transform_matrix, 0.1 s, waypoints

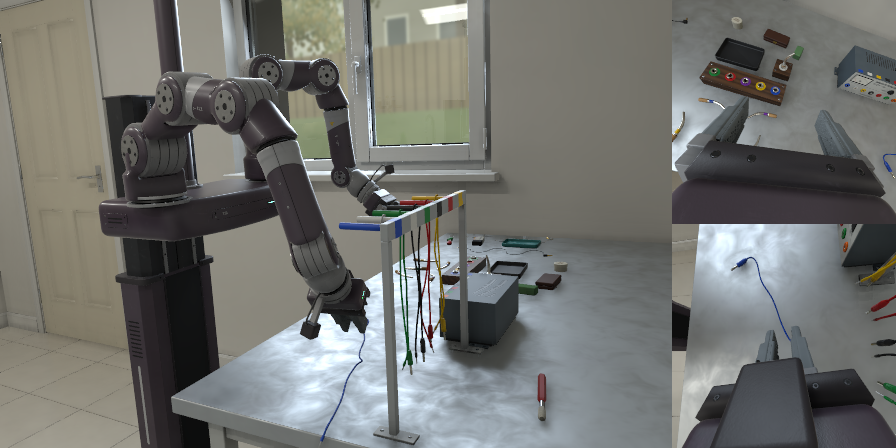R 462 -122 873, -8 66 -75, 99 13 0, 22. L 354 396 960, 79 8 -61, 13 -99 3, 94. Base. Camera 958 -1003 1243, -50 85 -18, 86 50 -6
right matrix: -0.099 0.992 -0.084 0.462 0.741 0.129 0.658 -0.122 0.664 0.003 -0.748 0.873; gripper: 0.022
left matrix: 0.601 0.130 0.788 0.354 0.105 -0.991 0.083 0.396 0.792 0.033 -0.610 0.960; gripper: 0.094
base: 0.000 0.000 0.000

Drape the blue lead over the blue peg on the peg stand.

right matrix: -0.089 0.993 -0.075 0.476 0.744 0.116 0.658 -0.121 0.662 0.003 -0.750 0.843
left matrix: 0.601 0.130 0.789 0.354 0.105 -0.991 0.083 0.397 0.792 0.033 -0.609 0.960
